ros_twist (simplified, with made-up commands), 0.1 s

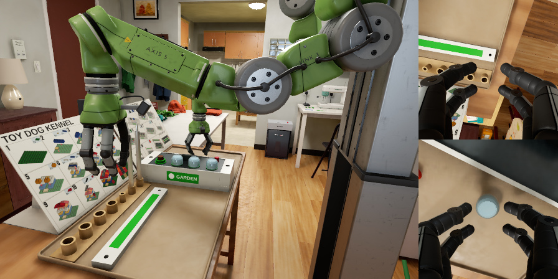R 440 -332 76, 0 1 -100, 88 48 0, 44, tips 18 -30 146, 18 30 146, -18 30 146, -18 -30 146. L 458 271 249, 0 0 -100, -22 98 0, 32, tips 19 24 147, 18 -24 147, -18 -24 147, -18 24 147. Base. Camera 146 677 453, 23 -93 -29, -97 -25 3

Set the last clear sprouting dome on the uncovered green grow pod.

right_twist: {linear: {x: -0.001, y: -0.002, z: -0.024}, angular: {x: 0.00, y: -0.01, z: 0.05}}
right_gripper: {position: 0.044}
right_thumb: {thumb_x: 0.000, thumb_y: 0.000, thumb_z: 0.000}
right_index: {index_x: 0.000, index_y: 0.000, index_z: 0.000}
right_middle: {middle_x: 0.000, middle_y: 0.000, middle_z: 0.000}
right_ring: {ring_x: 0.000, ring_y: 0.000, ring_z: 0.000}
left_twist: {linear: {x: 0.000, y: 0.000, z: 0.000}, angular: {x: 0.00, y: 0.00, z: 0.00}}
left_gripper: {position: 0.032}
left_thumb: {thumb_x: 0.000, thumb_y: 0.000, thumb_z: 0.000}
left_index: {index_x: 0.000, index_y: 0.000, index_z: 0.000}
left_middle: {middle_x: 0.000, middle_y: 0.000, middle_z: 0.000}
left_ring: {ring_x: 0.000, ring_y: 0.000, ring_z: 0.000}
cmd_vel: {linear: {x: 0.000, y: 0.000}, angular: {z: 0.00}}
